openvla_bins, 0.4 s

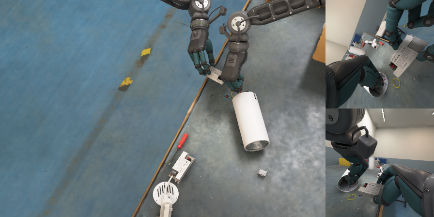R 158 -135 1543, 35 89 28, -49 43 -76, 34, tips 14 22 124, 23 71 125, 6 71 125, -10 43 56. L 249 -65 1504, 42 66 62, 58 -72 37, 0, tips 14 -42 125, 17 -50 125, 6 -45 65, -10 -42 57. Base. Camera 1352, -8 -49 -87

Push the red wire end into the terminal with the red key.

135 132 125 106 123 146 51 128 128 128 128 128 128 128 128 128 128 128 128 123 128 127 164 134 110 0 128 128 128 128 128 128 128 128 128 128 128 128 128 128 128
